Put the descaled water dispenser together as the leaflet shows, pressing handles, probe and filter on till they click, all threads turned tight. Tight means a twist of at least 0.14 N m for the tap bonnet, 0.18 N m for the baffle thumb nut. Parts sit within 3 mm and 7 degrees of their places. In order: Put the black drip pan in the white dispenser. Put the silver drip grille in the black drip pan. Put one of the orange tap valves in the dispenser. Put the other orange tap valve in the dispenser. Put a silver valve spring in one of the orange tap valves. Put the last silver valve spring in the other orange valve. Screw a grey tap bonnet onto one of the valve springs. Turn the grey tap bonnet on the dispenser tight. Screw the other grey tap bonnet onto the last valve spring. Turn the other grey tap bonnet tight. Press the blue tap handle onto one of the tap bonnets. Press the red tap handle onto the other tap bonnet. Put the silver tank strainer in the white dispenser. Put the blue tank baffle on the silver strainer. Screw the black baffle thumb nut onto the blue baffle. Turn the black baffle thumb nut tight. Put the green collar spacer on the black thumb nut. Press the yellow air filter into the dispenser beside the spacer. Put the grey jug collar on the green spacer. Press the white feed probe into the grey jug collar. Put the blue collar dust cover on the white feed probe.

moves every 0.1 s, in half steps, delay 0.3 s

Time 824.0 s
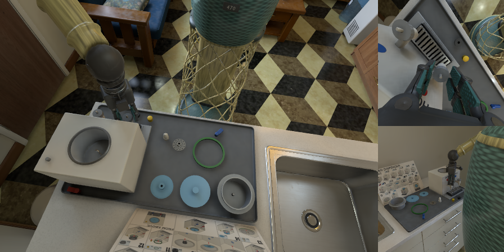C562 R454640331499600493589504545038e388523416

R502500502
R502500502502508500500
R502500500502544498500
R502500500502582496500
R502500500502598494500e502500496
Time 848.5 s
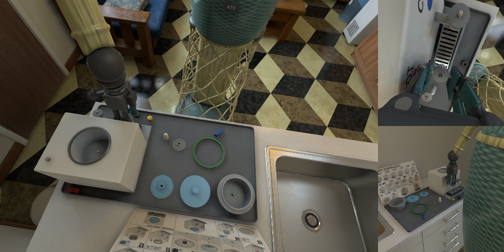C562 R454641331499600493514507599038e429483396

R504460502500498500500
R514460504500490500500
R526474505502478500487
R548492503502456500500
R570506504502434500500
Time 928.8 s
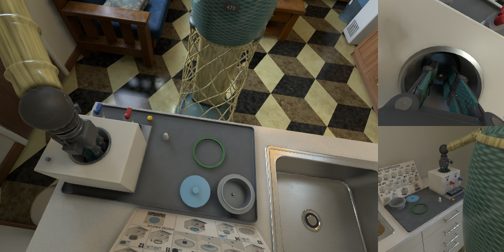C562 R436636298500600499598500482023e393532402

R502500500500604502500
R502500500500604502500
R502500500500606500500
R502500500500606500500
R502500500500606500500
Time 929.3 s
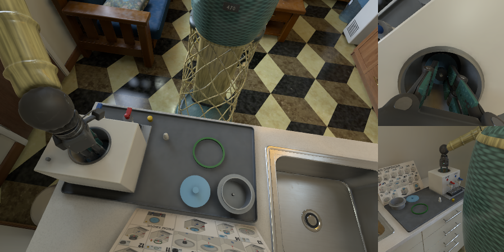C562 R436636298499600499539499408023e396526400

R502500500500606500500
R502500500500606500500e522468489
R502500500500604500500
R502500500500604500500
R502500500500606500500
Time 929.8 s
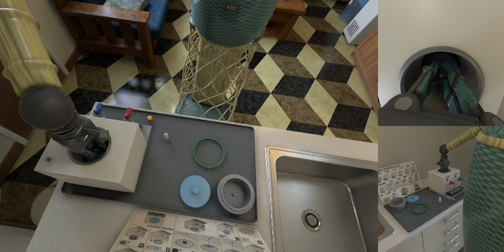C562 R435636298500600499444499417023e401519398

R502500500500606500500e532464483
R502500500502604500500
R502500500502604500500
R502500500500606500500
R502500500500606502500e545462479
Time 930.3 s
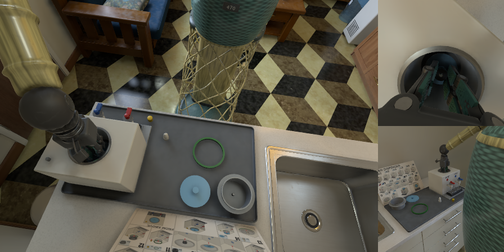C562 R435636298500600499400500502023e408510394

R502500500500606502500
R502500500500604500500e551462476
R502500500502604500500
R502500500502606500500
R502500500502606502500
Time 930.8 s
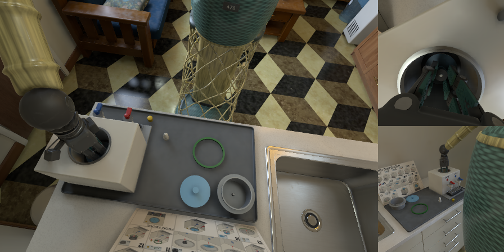C562 R435636298500600499439501579023e416503390

R502500500502604502500
R502500500500604502500e569470472
R502498500500586500507
R502498500500544500500
hold
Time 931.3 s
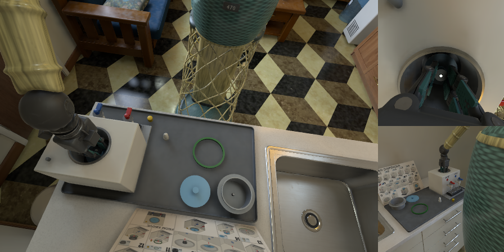C562 R435636298500600499533501595024e431494384

hold
R500500500500480500500
R502500500500438500500
R500500502500404500500e449522522
R498500502500394500500
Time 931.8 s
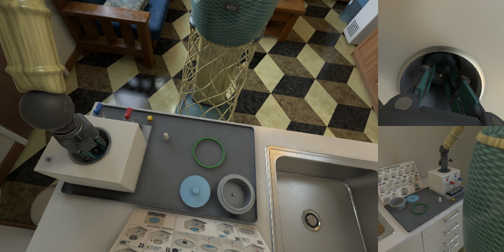C562 R435636298500600499566501575031e438491381

R500500500500392500500
R502498498500392500500
R502498500500392500500
R500500502500394500500e451534521
R500500500498394500500
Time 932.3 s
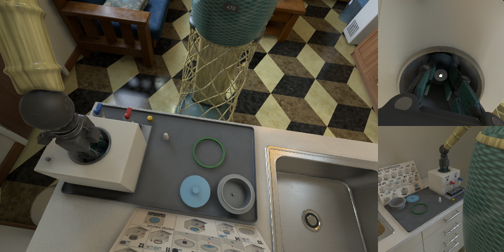C562 R435637298500600499490501600031e425497387

R502500498498392500500
R502500500500412500490
R502498500500456500500
R502500500
hold
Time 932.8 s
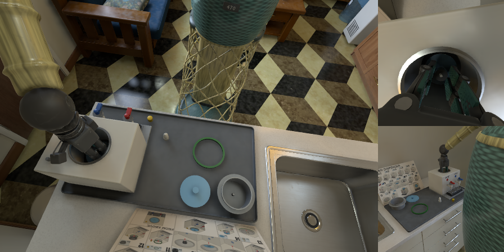C562 R435636298499600499407500536031e409509393

R502500500500520500500
R502500502500560500500e526478487
R502502500500590500500
R502500500500602500500
R502500500500604500500e547464477
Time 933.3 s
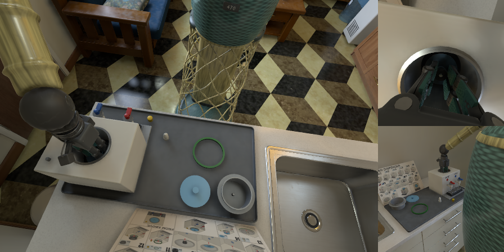C562 R435636298499600499405500531024e409509394

R502500500502604500500
R502500500502598500500
R500500500500582502500
R502498500500554500500
R502498500500526500500
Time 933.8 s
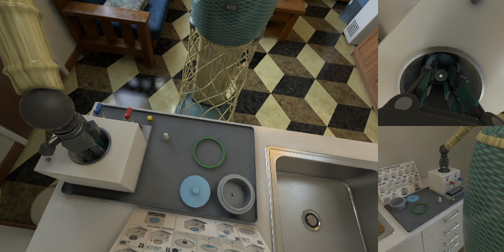C562 R436636298500600499473501596025e422499387

hold
hold
R502498500500532500500
R502498500500558500500e516492494
R502498500500542500500
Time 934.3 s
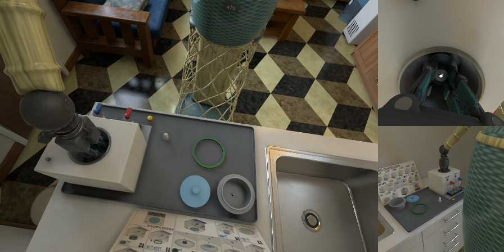C562 R435637298500600499507501600023e426496386

R502498500500516500500
hold
hold
R502498500500504500510
R502498500500504500506
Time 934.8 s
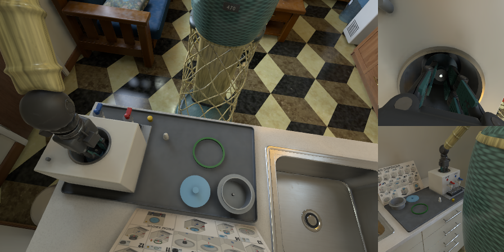C562 R435637298500600499532501595025e428495385

hold
hold
hold
hold
R500488500
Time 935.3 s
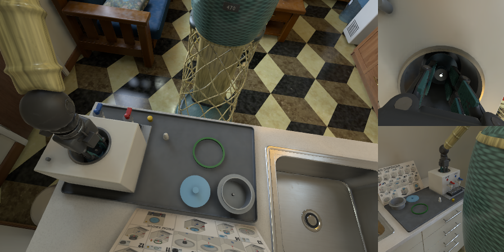C562 R436636298500600499534501594031e429495385

R500468500
R502446502
R502428502
R506428502500498500494
R512446502500492500500
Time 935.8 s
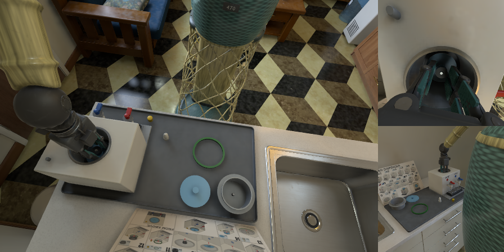C562 R435630298500600499534501594031e428492388

R530468503502484500500
R554478506502474500500
R578486512500468500500
R595492517500466500500
R603498519500464500500
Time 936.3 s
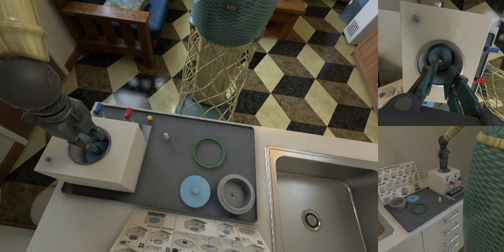C562 R440618299500600499526501597025e429486393

R605504517500466500500
R601516519500466500500
R599526521500466500500
R595538521500466498500
R589548523500466498500
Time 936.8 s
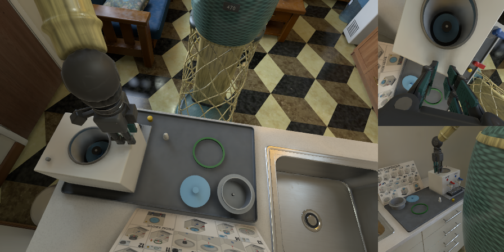C562 R469618304499600499490501600025e438481390

R583558524500468500500
R579564524500468500500
R575570524500468498500e545528451
R573572526500466498500e548532449
R571572526500466500500
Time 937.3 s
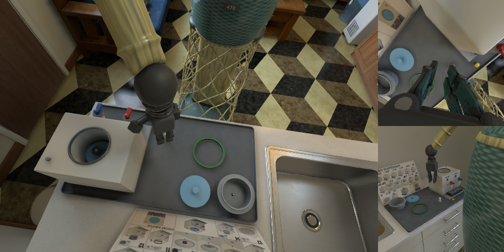C562 R493632311499600499460501591025e449485379

R569574526500468500500
R567572524500470500500
R563570522500472500500
R551558518500476500500
R536540515500482498500
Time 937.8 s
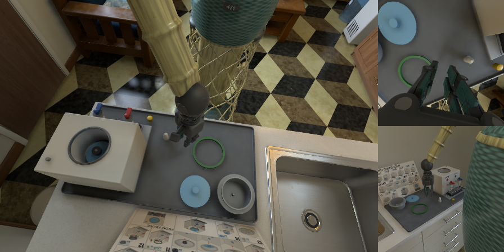C562 R512653317499600499433500575025e464495365

R522522509500488498500
hold
R500502502
R500500500
hold
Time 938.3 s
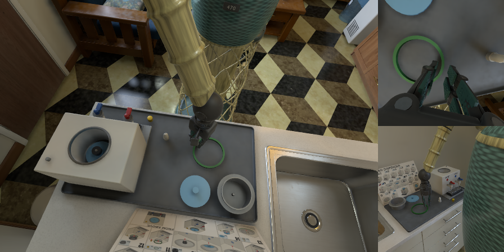C562 R521662321500600499423500564025e472501359

R500508500
R500524500
R500534500
R500530500
R500520500
R500508502
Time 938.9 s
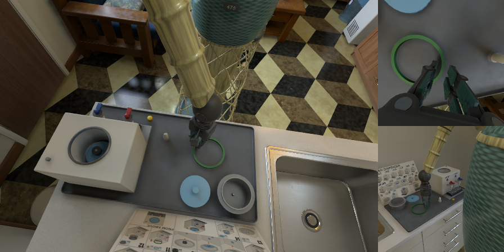C562 R521666321500600499423500564025e473504357

hold
hold
R500500500498500500475
hold
R502500500500500500500
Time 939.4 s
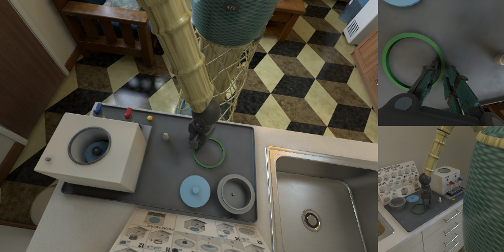C562 R521670321500600499423500564025e475506356

hold
R500500500
hold
hold
hold
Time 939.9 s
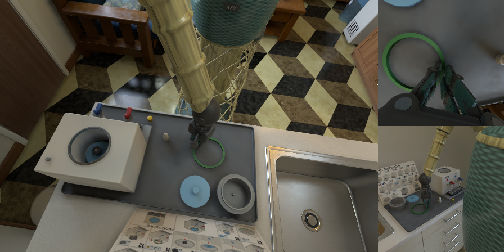C562 R521670321500600499423501564011e475506356

R496480500
R490458498
R476446497
R460442495
R446434490e429466544
R436426486e422464552
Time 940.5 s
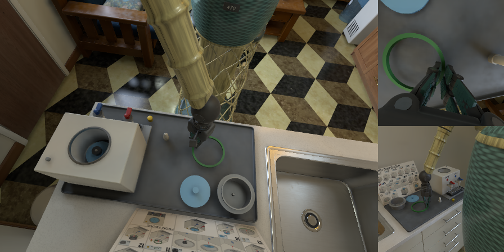C562 R518662320500600499423501564011e470501360

R432422488e418466559
R430422490e422470560
R430424488e424472562
R430426488e428476562
R426426486e434480562
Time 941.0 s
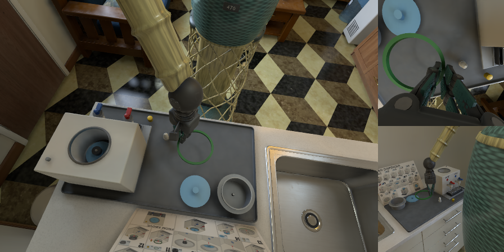C562 R500642317500600499423501564011e449491374

R424430486e438484562
R418438488e440490560
R412446489e442496556
R406460489e443506550
R402474487500500500500e445512544
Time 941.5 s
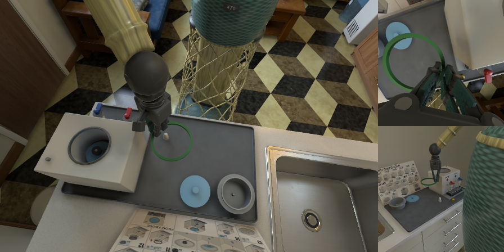C562 R479623314500600499423501564011e430487392

R398488489e449520538
R396496489e453522533
R398500489
R398502491
R402504491
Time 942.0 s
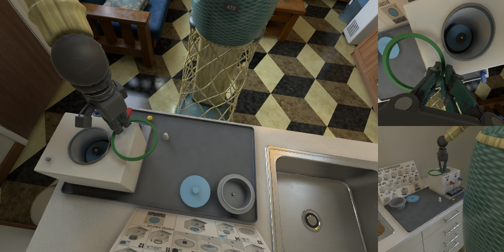C562 R452616310500600499423501564011e415491404

R410502493
R432500494
R456500495
R482498497
hold
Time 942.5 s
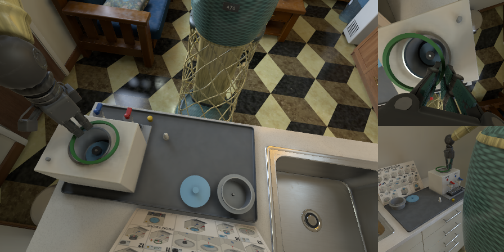C562 R426617308500600499423501564011e404498410

R502498500
hold
R500502500
R502512500
R504520500
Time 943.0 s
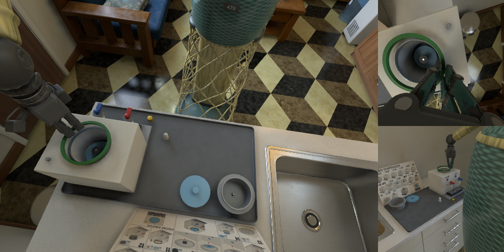C562 R424617308500600499423500564011e404499411

R504520500500500502500
R502516500500500502510
R502508500500500500509
hold
hold
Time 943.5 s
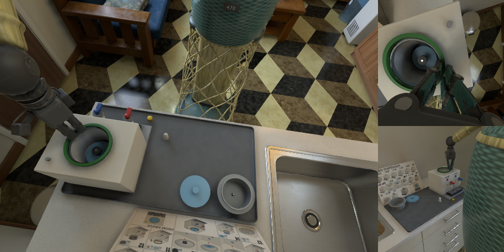C562 R424621308499600499423500564016e404500409

hold
hold
R502482504
R506470508500498500500
R521470525500494500500
R537480545500490500513
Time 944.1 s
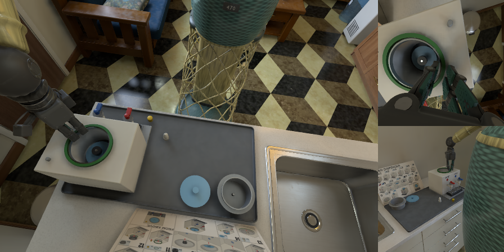C562 R424621308499600499423500564020e404500409

R550486563500488500500
R560492576500486500500e503466540
R567502582500484500500e503470536
R569512582502482500500
R566524578502482500500
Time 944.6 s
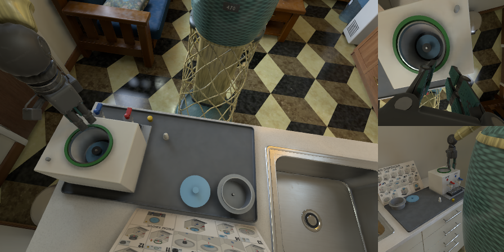C562 R432615319499600498419500558033e403493419

R562532574502484500500
R562544572502482498500
R562552566502482498500
R558562552502482500500
R549572535500482500500
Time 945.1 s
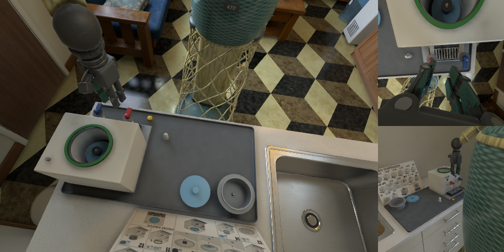C562 R450621340499600499410500544033e404488423

R540584515500482500500
R534592501502482500500
R528592491500484500500
R522586485500486498500
R516566488500488498500
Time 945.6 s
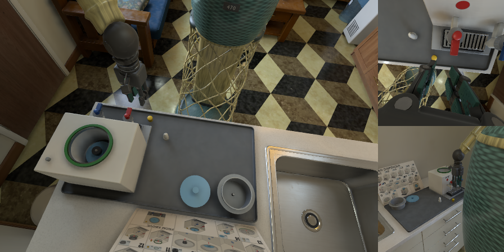C562 R463641351499600499404499528033e411494405

R510542490
R506518496498496500500
R504504498
hold
hold
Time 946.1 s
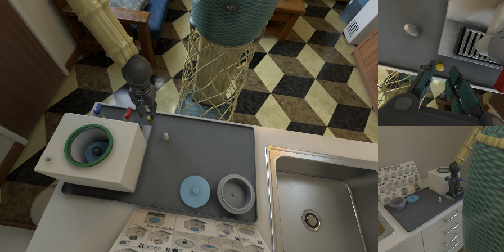C562 R468660348500600500402500518033e415503391

R500514500
R500530502
R500534500
R500528498
R500524500
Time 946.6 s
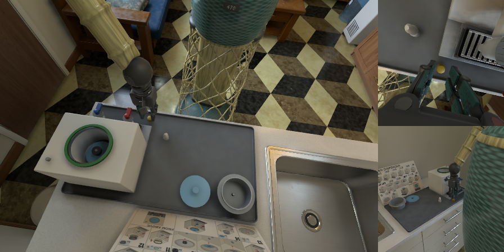C562 R468662347500600499401500517033e415506389

R500522502
R502512502
R502504500
hold
R500500502500500500467
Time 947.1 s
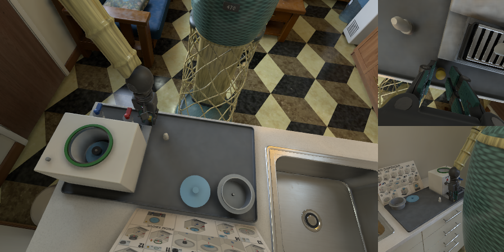C562 R468669347500600499401500517033e416510385

hold
hold
hold
hold
hold
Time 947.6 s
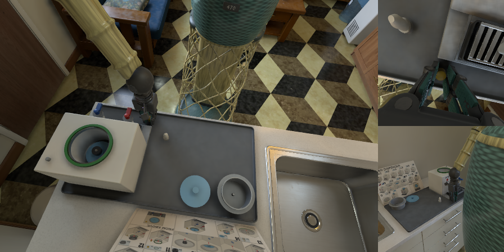C562 R468669347500600499401500517018e416510385

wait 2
R498480500
R492458504
R478446511
R462444517
R449436518
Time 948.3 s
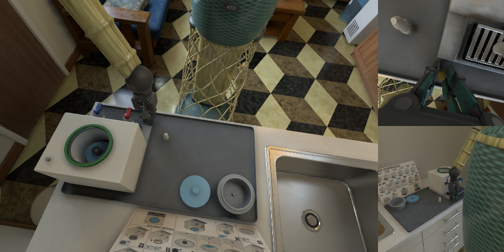C562 R467665348500600499401500517017e415507389

R438426516
R432422508
R434420496502500500500
R435422478
R439426460
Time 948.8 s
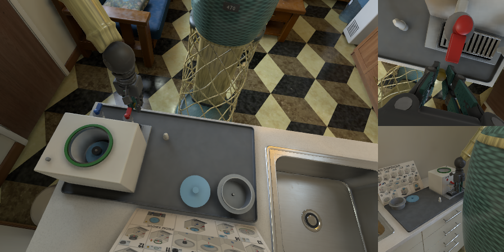C562 R453647352500600499401500517017e403497413

R442432446
R446436438
R450442427
R452448421
R453460415
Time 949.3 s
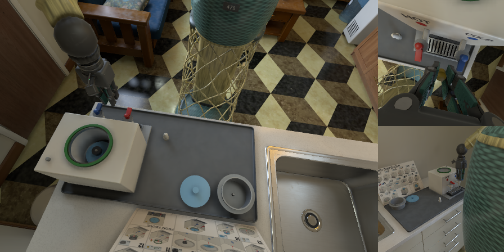C562 R436627341500600500401500517017e397495428

R455470409
R457480407
R457488405
R459494405
R459498405
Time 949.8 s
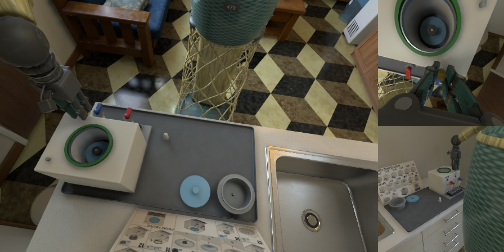C562 R423616317500600500401500517017e399499419

R461500407
R465502417
R476504437
R485502458
R493500480
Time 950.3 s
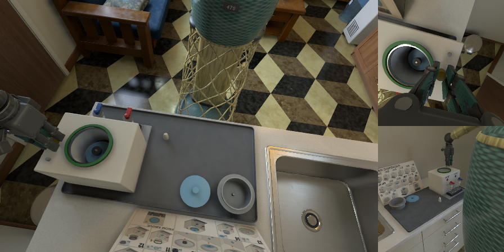C562 R413615295500600500401500517017e402506405

hold
hold
R500500500
hold
R502504500
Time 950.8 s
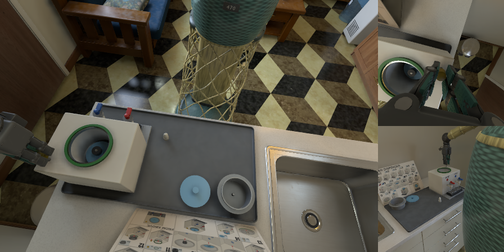C562 R411616287500600499401500517017e405510398

R502514500
R502518500
R502516500e506500494
R502508500e506498496
hold
